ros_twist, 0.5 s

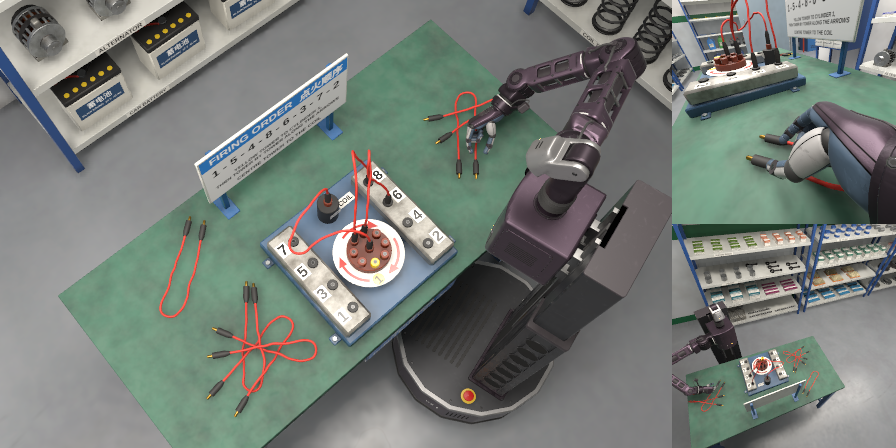R 271 -245 51, -39 61 -69, 84 55 1, 15, tips 13 20 104, 13 58 105, 6 36 62, -8 34 55, -18 33 50. Base. Camera 90 721 1744, 20 -32 -93, -82 -57 1

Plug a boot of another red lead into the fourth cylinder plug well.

twist: {linear: {x: -0.002, y: 0.001, z: -0.009}, angular: {x: 0.01, y: 0.01, z: -0.01}}
gripper: {position: 0.015}
thumb: {thumb_x: 0.000, thumb_y: 0.000, thumb_z: 0.000}
index: {index_x: 0.000, index_y: 0.000, index_z: 0.000}
middle: {middle_x: 0.000, middle_y: 0.000, middle_z: 0.000}
ring: {ring_x: 0.000, ring_y: 0.000, ring_z: 0.000}
little: {little_x: 0.000, little_y: 0.000, little_z: 0.000}
cmd_vel: {linear: {x: 0.000, y: 0.000}, angular: {z: 0.000}}
